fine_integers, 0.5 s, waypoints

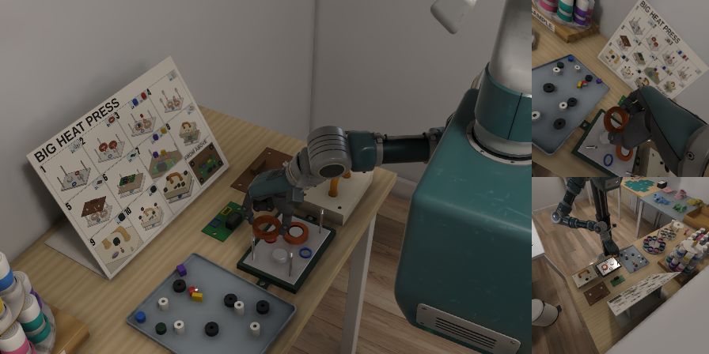R 434 -218 137, 0 5 -100, 100 6 0, 31, tips 15 15 124, 14 78 125, 6 45 63, -11 42 56, -22 42 51. Base. Camera 27 541 1024, 35 -66 -66, -88 -47 -1
43400,-21803,13693,-21273,-22648,-527,3133,1522,1527,12415,1436,7849,12515,634,4471,6269,-1054,4238,5591,-2191,4215,5100,0,0,0

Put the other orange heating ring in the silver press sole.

42130,-24963,8093,-22631,-21887,-48,1587,1624,3573,12023,1677,5755,12133,635,4473,6261,-1077,4266,5558,-2110,4130,5167,-13,21,2
